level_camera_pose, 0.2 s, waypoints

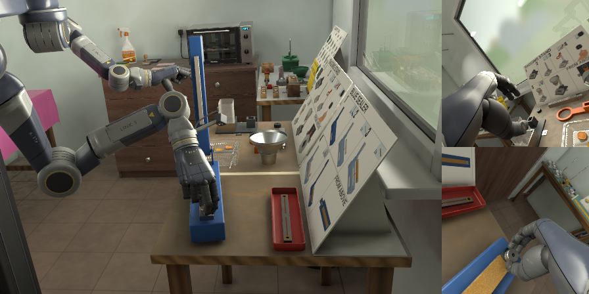R -66 470 816, 0 100 0, 39 0 -92, 19, tips 14 29 125, 24 63 125, 6 63 125, -10 42 56, -22 41 51. L -132 335 1381, 67 71 21, -68 70 -22, 47, tips 15 -16 124, 23 -77 126, 6 -78 126, -10 -40 66, -22 -39 59. Base. Camera 554, -3 37 93, 100 7 0
R483618454500600500539500408019t500500500i500500500m500500500r500500500l500500500 L467584595567571521432570478047t500500500i500500500m500500500r500500500l500500500 B500500500

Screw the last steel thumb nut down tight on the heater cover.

R484618454500600500574500432021t501498500i500503500m500502500r500499500l501500500 L467584595567571521432570479046m500501499l501500500
